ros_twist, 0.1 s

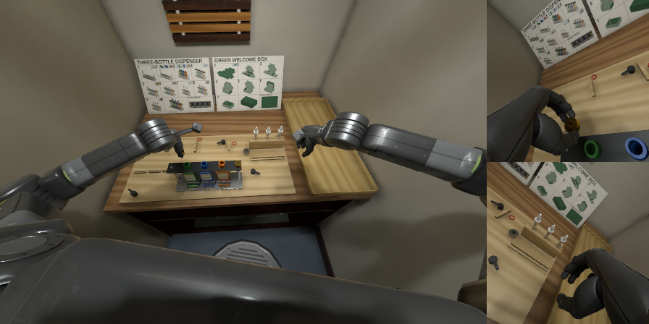R 466 -149 228, 0 0 -100, 98 20 0, 24, tips 14 28 124, 24 66 125, 6 67 125, -10 41 65, -22 39 59. L 416 312 194, 1 1 -100, -85 -53 -1, 20, tips 16 -29 124, 24 -64 125, 7 -65 125, -10 -43 56, -22 -41 51. Base. Camera 64 11 690, 56 8 -82, 15 -99 0

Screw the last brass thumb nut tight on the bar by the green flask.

right_twist: {linear: {x: 0.000, y: 0.000, z: 0.000}, angular: {x: 0.00, y: 0.00, z: 0.00}}
right_gripper: {position: 0.024}
right_thumb: {thumb_x: 0.000, thumb_y: 0.000, thumb_z: 0.000}
right_index: {index_x: 0.000, index_y: 0.000, index_z: 0.000}
right_middle: {middle_x: 0.000, middle_y: 0.000, middle_z: 0.000}
right_ring: {ring_x: 0.000, ring_y: 0.000, ring_z: 0.000}
right_little: {little_x: 0.000, little_y: 0.000, little_z: 0.000}
left_twist: {linear: {x: 0.002, y: -0.016, z: -0.013}, angular: {x: 0.00, y: 0.00, z: 0.00}}
left_gripper: {position: 0.005}
left_thumb: {thumb_x: 0.000, thumb_y: 0.000, thumb_z: 0.000}
left_index: {index_x: 0.000, index_y: 0.000, index_z: 0.000}
left_middle: {middle_x: 0.000, middle_y: 0.000, middle_z: 0.000}
left_ring: {ring_x: 0.000, ring_y: 0.000, ring_z: 0.000}
left_little: {little_x: 0.000, little_y: 0.000, little_z: 0.000}
cmd_vel: {linear: {x: 0.000, y: 0.000}, angular: {z: 0.00}}
